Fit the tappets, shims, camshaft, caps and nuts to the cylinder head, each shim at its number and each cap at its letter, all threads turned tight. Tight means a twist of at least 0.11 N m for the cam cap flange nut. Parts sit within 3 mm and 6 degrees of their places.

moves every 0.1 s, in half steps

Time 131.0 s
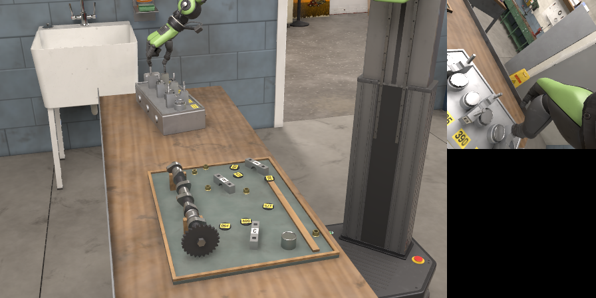C526 R437630700479594525417496445024t515520624i515574625m507543574r490540566e514530718

R497500492 B515501540
R499500492 B518501548
B521501555
B525501562
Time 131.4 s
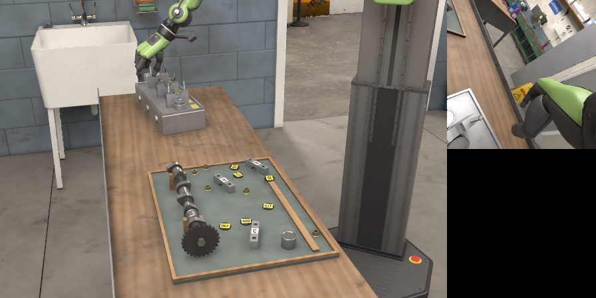C526 R433630662475594522426496433024t515520624i515574625m507543574r490540566e506530693

B527502569
R500500494 B528502575
B530502577
R503498497 B531502579
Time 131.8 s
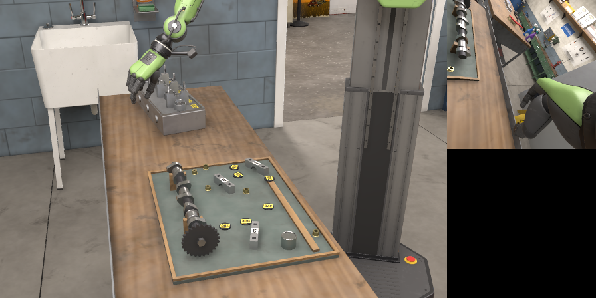C526 R436630613472594517440496420024t515520624i515574625m507543574r490540566e501530653

B532502582
B532503584
B532503583
B531503580
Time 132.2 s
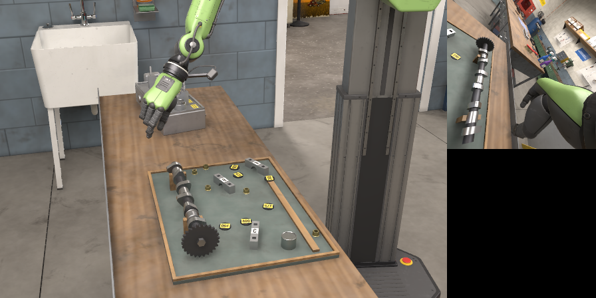C526 R456630546468594509464496407024t515520624i515574625m507543574r490540566e507530608

B530502576
B528502571
B526502567
B523502562
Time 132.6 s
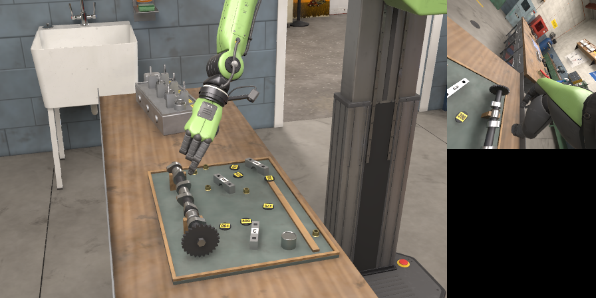C526 R484630500467594502485496401024t515520624i515574625m507543574r490540566e521530570

R500498503 B521502554
B518501545
R499498504 B515501537
B511501529
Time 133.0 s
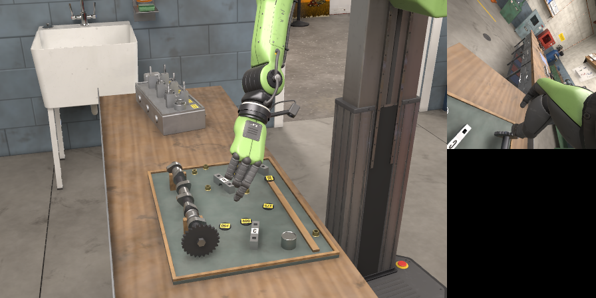C526 R505630475467594498498497400024t515520624i515574625m507543574r490540566e534530548

B507501520
R497498503 B503501510
R496498505
hold
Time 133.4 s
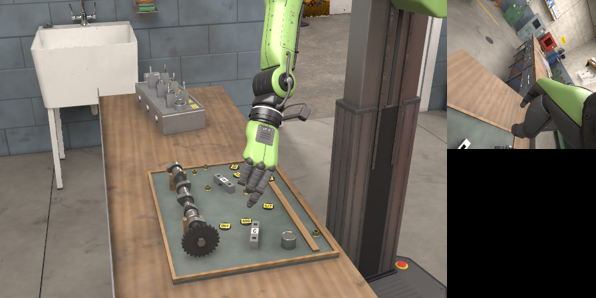C526 R508630471467594497500496400024t515520624i515574625m507543574r490540566e537530543

hold
hold
hold
hold
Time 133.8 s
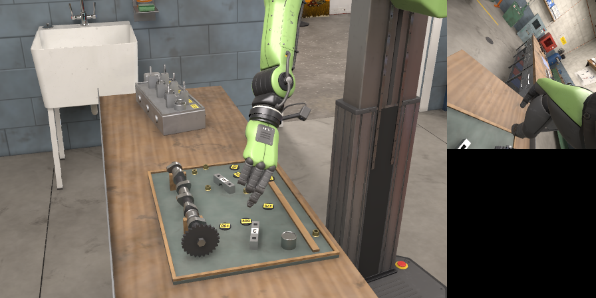C526 R509630471467594496500496400024t515520624i515574625m507543574r490540566e537530543

hold
hold
R517512520505496488500t500497500i500503500 B500500500
R534524537510490477500
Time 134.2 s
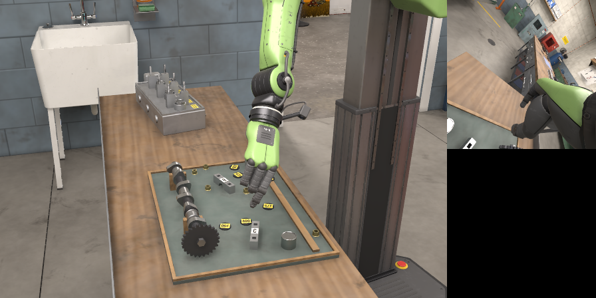C526 R511632474473596498502499400026t515518624i515575625m507543574r490540566e536530544

R543528545512488471500
R547524543510486469500
R553522540508486470500
R554518536506486471500
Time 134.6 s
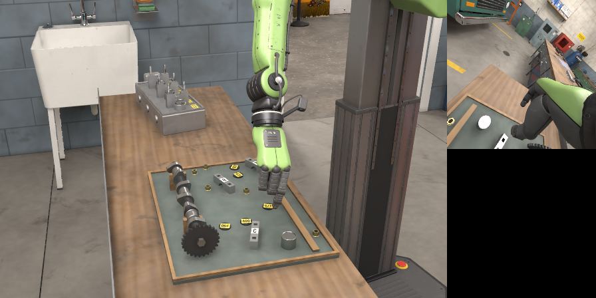C526 R522637483494600503512504401029t515517624i515577625m507543574r490540566e531533551

R546512529504488477500
R533506520502490483500
R518502510
hold
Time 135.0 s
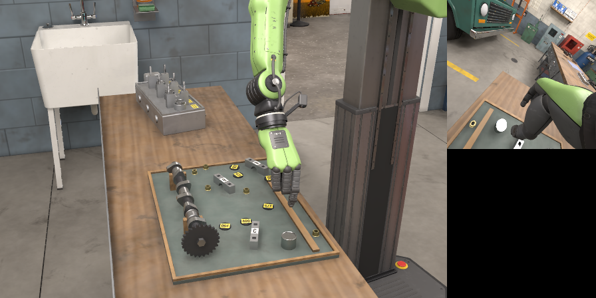C526 R528639486504600504519503402029t515517624i515577625m507543574r490540566e529536555

R502500501501500498500
hold
hold
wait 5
R500504500
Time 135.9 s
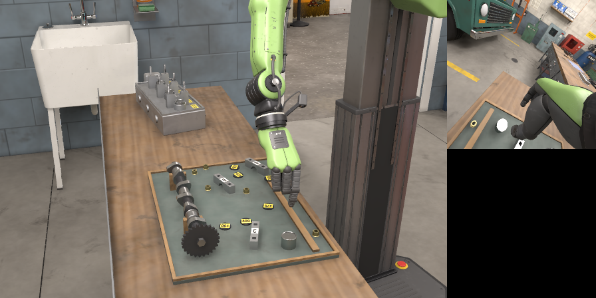C526 R528639486504600505518504402029t515517624i515577625m507543574r490540566e529536555

R500516500e500516500
R500532500e500532500
R498548499e499544502
R498558499e498550506
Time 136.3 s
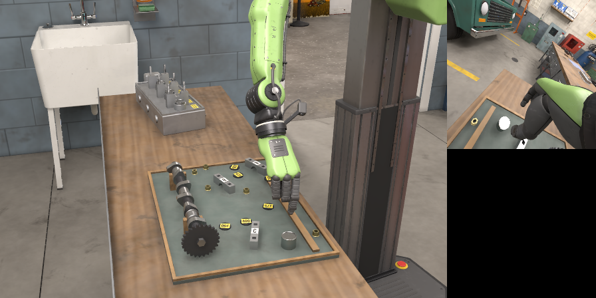C526 R528645486504600505518504402029t515517624i515577625m507543574r490540566e529542555

R500558497e498550506
R501552496e499546502
R501546496e501544498
R500536494e502540494
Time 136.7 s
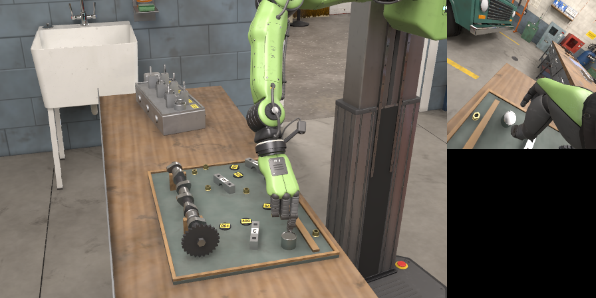C526 R528655487504600504518503402029t515517624i515577625m507543574r490540566e529552556

R498520496
hold
hold
hold
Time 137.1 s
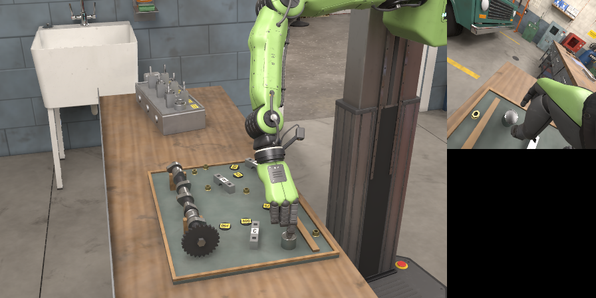C526 R528658486504600505518504402029t515517624i515577625m507543574r490540566e529555555

hold
hold
R501502498501504498500
R504500501505512494500
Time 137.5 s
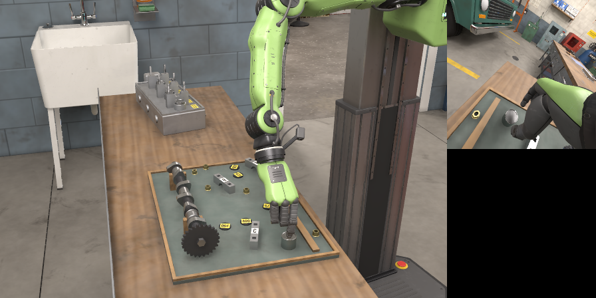C526 R528658486504600505518504402029t515517624i515577625m507543574r490540566e529555555

R509500502508522488500
R510500501510526485500
R508500499509524487500
R504500498505514491500
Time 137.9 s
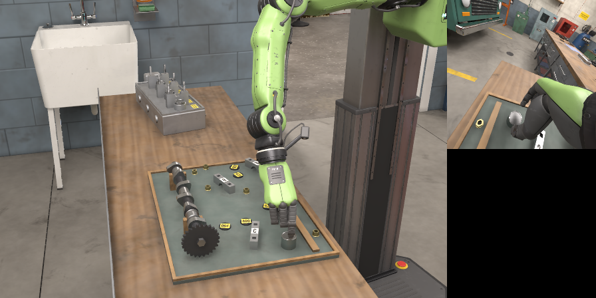C526 R530658487514599509503509400029t515517624i515577625m507543574r490540566e531554553

hold
R502498501500502500500
hold
R502500501
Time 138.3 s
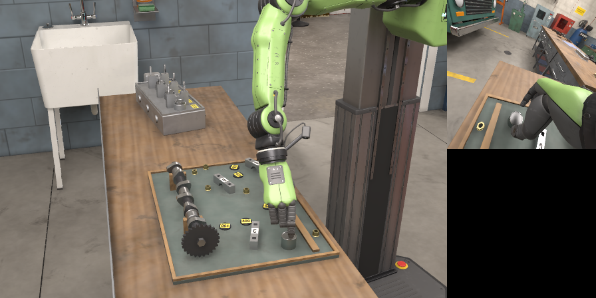C526 R531658486517598510499510401029t515517624i515577625m507543574r490540566e531553552

R500504500
R500514500e500514500
R500522500e500522500
R500520500e500520500
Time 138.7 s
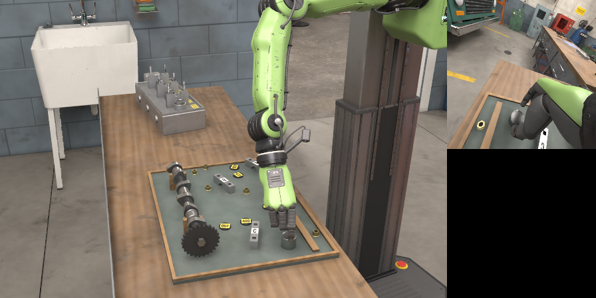C526 R531660487517598510499510401029t515517624i515577625m507543574r490540566e531556552

hold
hold
hold
hold
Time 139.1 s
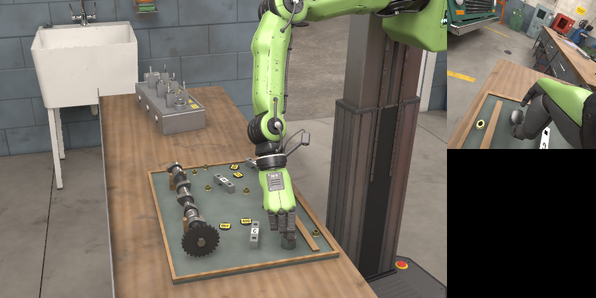C526 R531661487517598510499510401029t515517624i515577625m507543574r490540566e531557552

hold
R502506501496492507500
R503510503491486513500
R506510502490484518500
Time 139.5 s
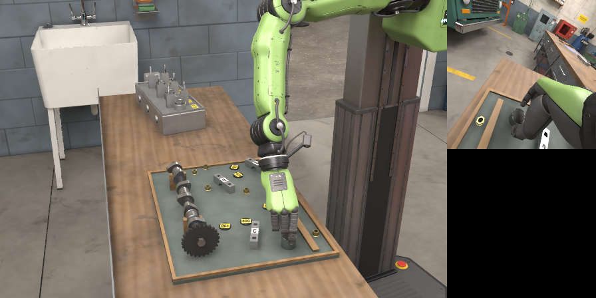C526 R531663487510599507505506400029t515517624i515577625m507543574r490540566e530558554

R504510501490486518500
R503508500492498512500
R502508501495514506500
R502506501496522505500
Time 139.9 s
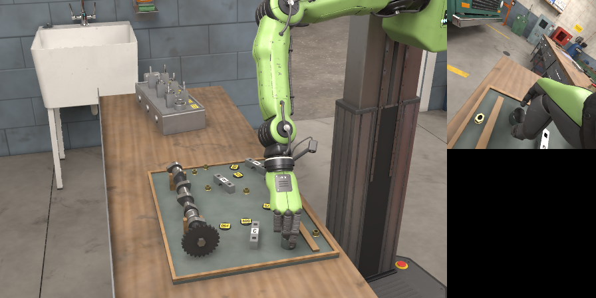C526 R531665487502600502502502400029t515517624i515577625m507543574r490540566e529559555

R502506504497522503500
R502504501499514502500
hold
hold
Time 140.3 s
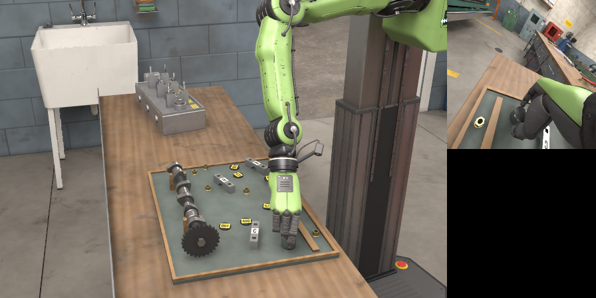C526 R531665487501600501494501400029t515517624i515577625m507543574r490540566e529559555

hold
Rt500509500i500491500
Rt500513500i500488500
Rt500506500i500494500
Rt501506499i501494499m500500499r500500499
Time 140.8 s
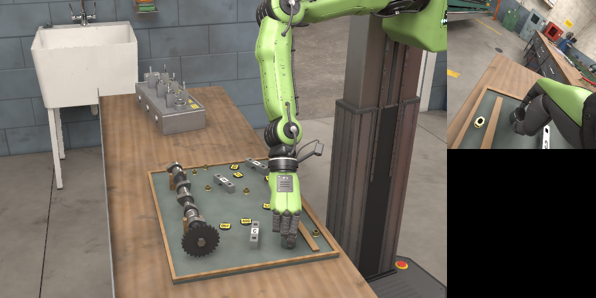C526 R531665487501600501494501400017t515525625i515570626m507543574r490540566e529559555

Rt501511497i502489497m500500497r500500497
Rt502517495i503483495
Rm500500497r500500497
Rt501517496m500500497r500500497
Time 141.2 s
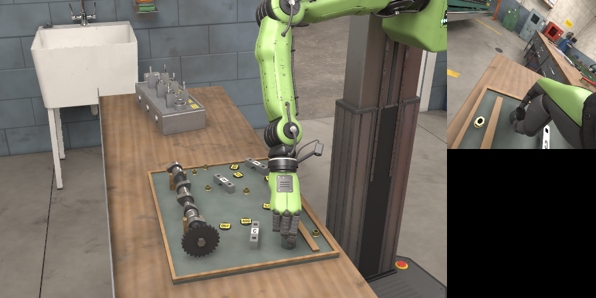C526 R531666487501600501494501400015t515526624i516568625m507543571r490540563e529559555

Rt501516496i502483495m500500497
Rm500500497r500500497
Rm500500497r500501497
R500496500
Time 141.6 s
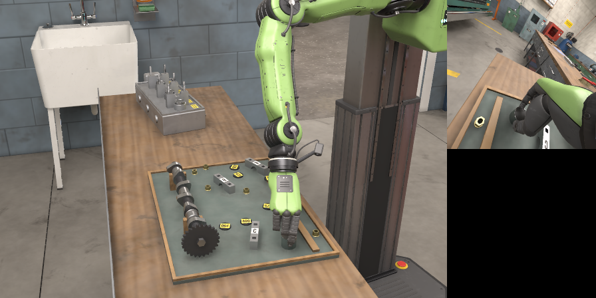C526 R531666487501600501494501400015t515526624i516568625m507543567r490541559e529559555

R500484500m500500497r500501497e500486500
R500470500e500470500
R502456501e501460498
R502444501m500501498r500501499e503454497
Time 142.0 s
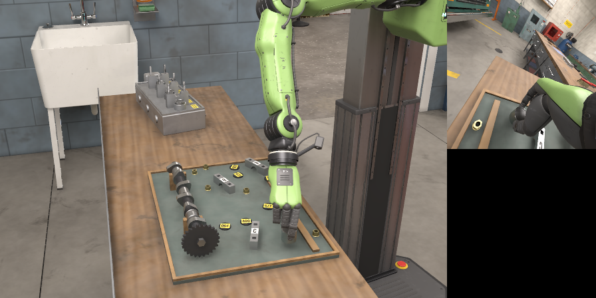C526 R531660487501600501494501400015t515526624i516568625m507543565r490542556e529554554

R500442503e503452497
R502444504e501454498
R500446506e500454500
R500446506e500454500
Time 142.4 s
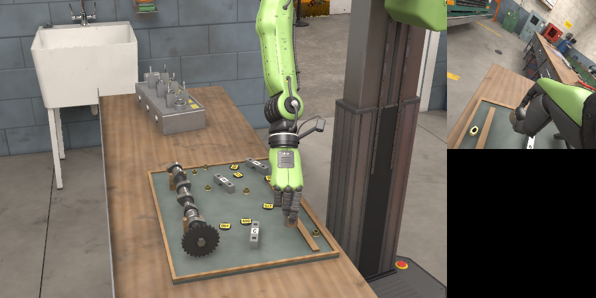C526 R531650486501600501494501400015t515526624i516568625m507544563r490543556e530543554

R500444506e500454500
R500446506e500454500
R500446506e500454500
R500452506e499456502
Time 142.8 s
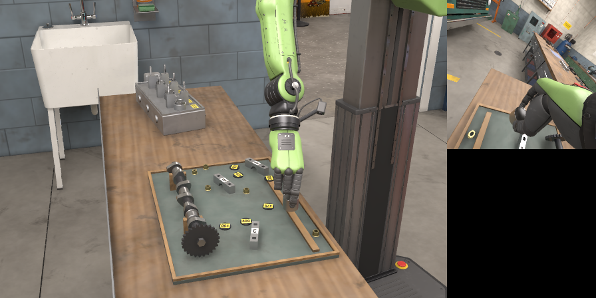C526 R531640486501600501494501400015t515526624i516568625m507544563r490543556e530533554

R500466506e497466503
R502484504t502516496m500501500r500501500
hold
hold
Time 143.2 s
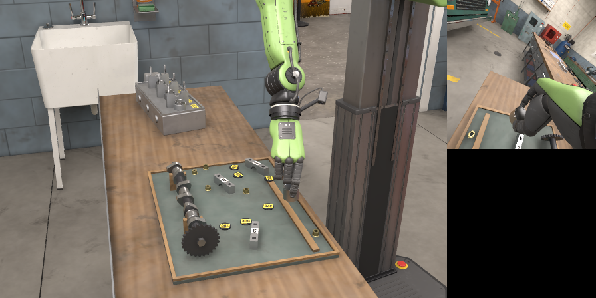C526 R531635487501600501494501400016t515526624i516568625m507545563r490543556e529529555

hold
hold
hold
R490496499500502500500
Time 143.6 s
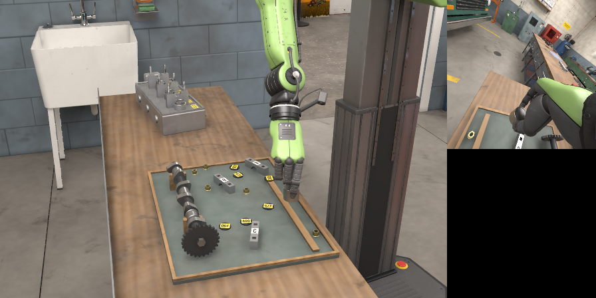C526 R531635487501600501494501400016t516526624i516568625m507545563r490543556e529529555

R469494497500506500500
R438490492500512500500
R414484489500518500500
R398474489499520502500
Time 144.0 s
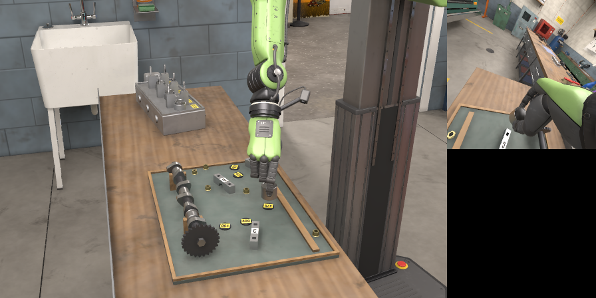C526 R516633485501600501484501401016t516526624i516568625m507545563r490543556e529529555

R398468489499520502500
R409466493499518502500t503517496i501484496
R430470495499514502500
R459480499499508502500
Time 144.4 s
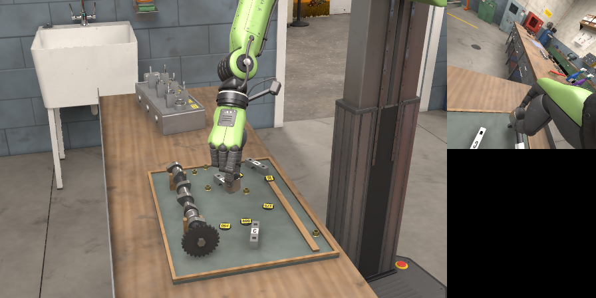C526 R499626484500600500472500404016t517527624i515569625m507545563r490543556e530529554

R484492500502504501500
R497498500
Rt500516495i503483495
hold
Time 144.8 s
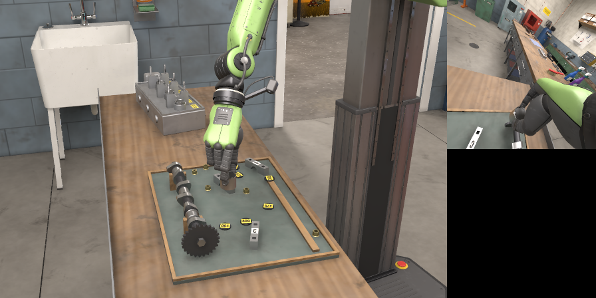C526 R498626484500600500471500404016t517527624i515569625m507545563r490543556e530528554

hold
hold
B498500497
B491500490
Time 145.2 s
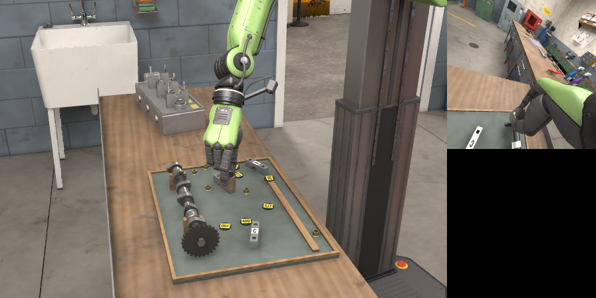C526 R497626485500600501471500404016t517526624i515568625m507545563r490543556e530528554

B481500479
R496498507 B471501467
R492496512 B462502456
Rt499516496 B454502447
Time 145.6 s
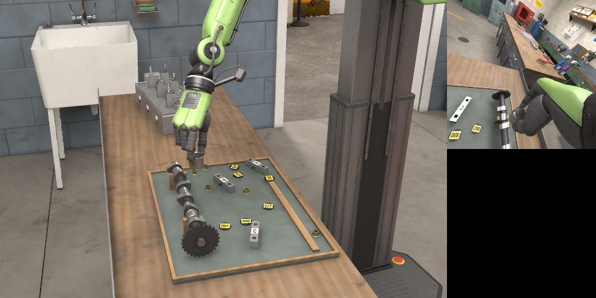C526 R477626513500600501461501408016t517526624i515568625m507545563r490543556e519528574

B447503440
R502498504 B441504433
B436504427
R500496506 B432505424
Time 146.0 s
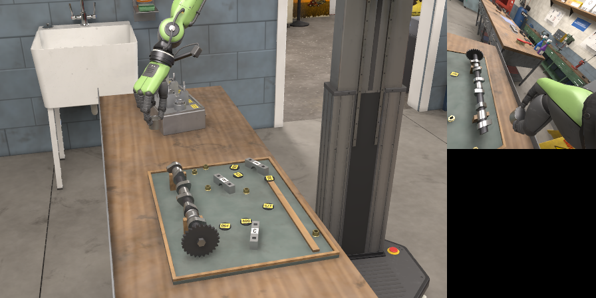C526 R449626571500600501443501418016t515526624i515568625m507545563r490543556e503529621

B430505420
B430505420
B431505422
B433505424
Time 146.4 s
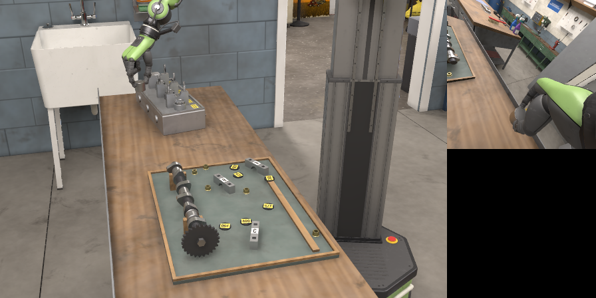C526 R431626646500600500425500434016t515526624i515568625m507545563r490543556e495529681

B437505428
B442504434
B449503443
B456503451
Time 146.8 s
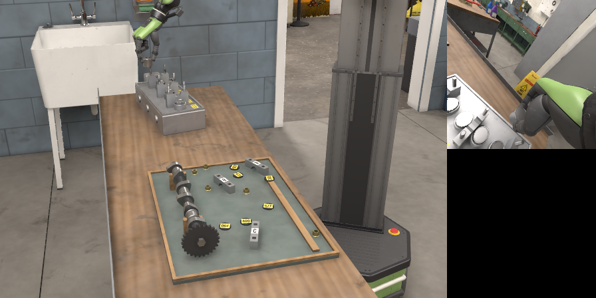C526 R430626702500600500415500447016t515526624i515568625m507545563r490543556e501529732

B465502460
R501500490t502517496 B474502471
B484501484
R499500489 B493501493
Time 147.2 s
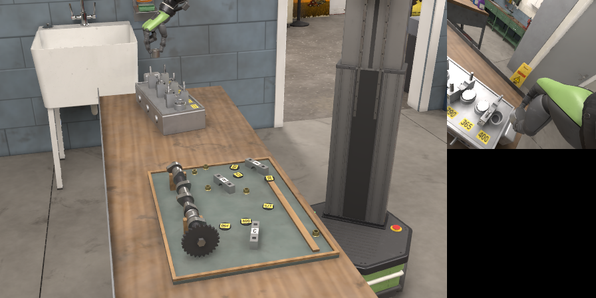C526 R434626731500600500410500456016t515526624i515568625m507545563r490543556e506529755

hold
hold
hold
hold
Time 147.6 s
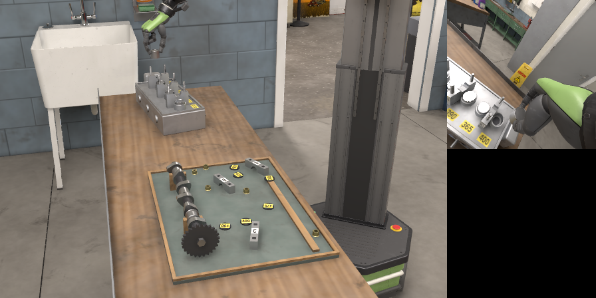C526 R433626730500600500410500456016t515526624i515568625m507545563r490543556e506528755

hold
hold
hold
hold
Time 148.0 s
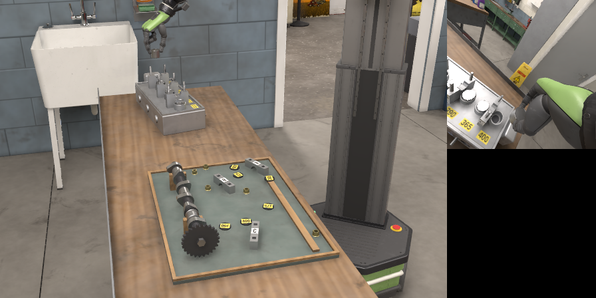C526 R433626731500600500410500456016t515526624i515568625m507545563r490543556e507528755

hold
hold
R501496493 B500500500
R501492474500498500500
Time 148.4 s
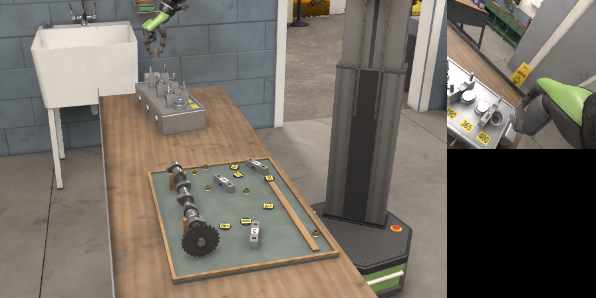C526 R433626731500600500410500456016t515526624i515568625m507545563r490543556e506528755

R501490456500496500500
R502490457
R501494477500498500500
hold
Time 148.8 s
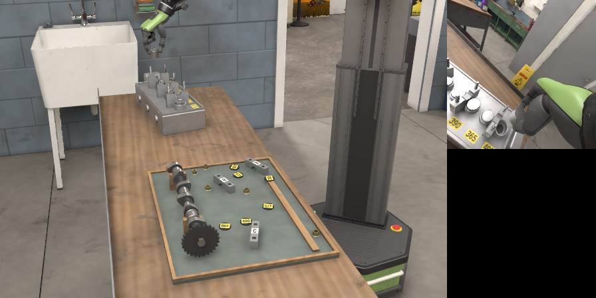C526 R434624723500600500411501454016t515526624i515568625m507545563r490543556e505526751

hold
hold
R501500498
R501510498e498512499
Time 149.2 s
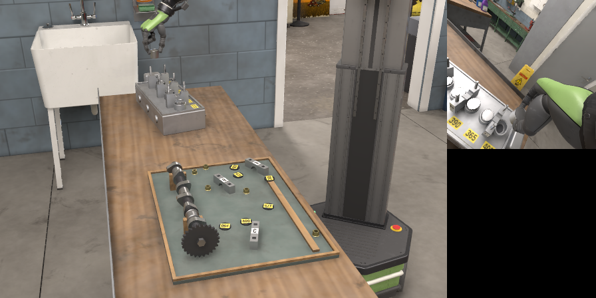C526 R434624724500600500411500454016t515526624i515568625m507545563r490543556e505526751

R501526498e498528499
R500544500e500540497
R497554500e500546497
R497556500e500546497
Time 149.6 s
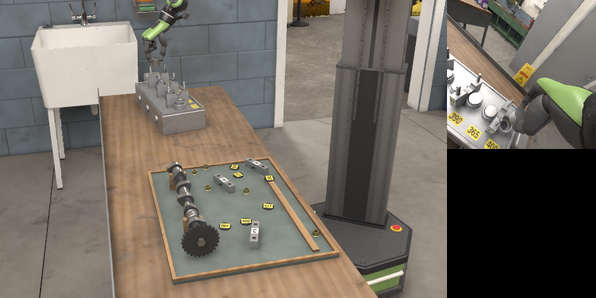C526 R434634724500600501411500454016t515526624i515568625m507545563r490543556e505534751

R497552497e498546499
R497548497t503517495e500544500
R496544499e500544500
R497532500e500538500
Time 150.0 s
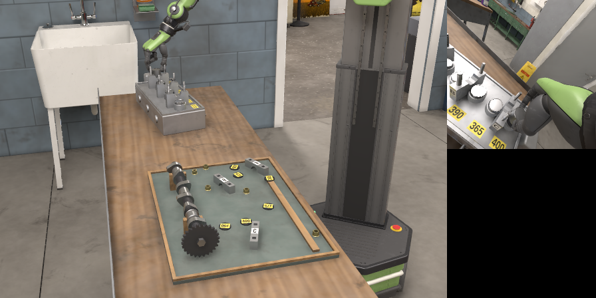C526 R434643723500600501411500454016t517526624i515568625m507545563r490543556e505544751

R497514500
hold
hold
hold
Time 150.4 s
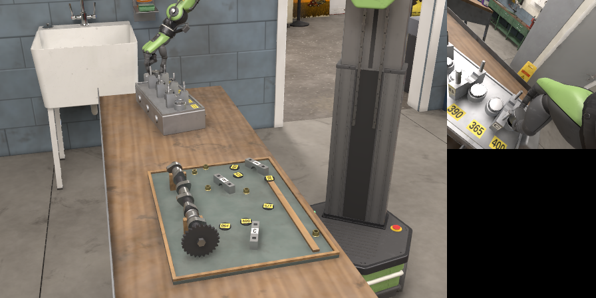C526 R434644723500600500411500454016t517526624i515568625m507545563r490543556e505546751

hold
R501504498501504498500
R501506498501506498500
Rt500516495
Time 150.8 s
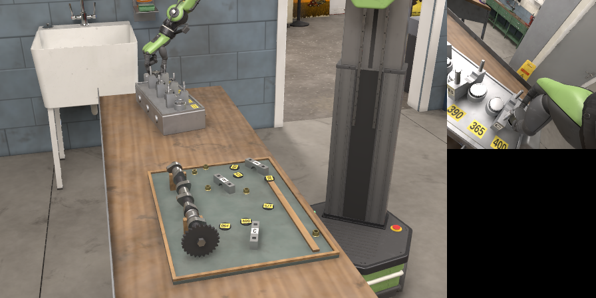C526 R434645723501600501410501456016t517526624i515568625m507545563r490543556e505546750

R501500498500502500500
R500500500
hold
hold
R499500502502502501500
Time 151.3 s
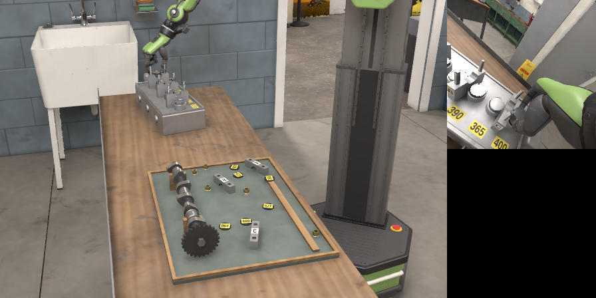C526 R434645723501600501410501457016t516526624i515568625m507545563r490543556e505546749

R499502502
R500500500500502500500
hold
R500498500
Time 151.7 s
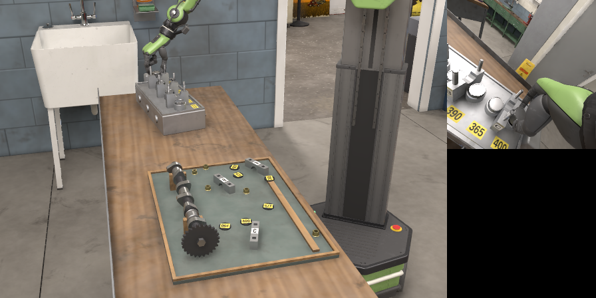C526 R434645723501600501409501458016t516526624i515568625m507545563r490543556e505546749

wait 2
R500500500
R500502500
R501504498
R500506500
R500506500
